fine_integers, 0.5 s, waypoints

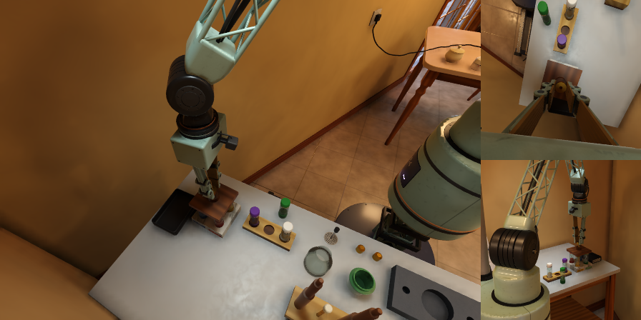R 687 457 187, 0 0 -100, -12 99 0, 29. Camera 416 755 771, 32 -56 -76, -88 -47 -2
68692,45683,18710,-1920,31338,40,2863

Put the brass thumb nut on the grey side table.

70204,55503,21575,3103,31255,37,14
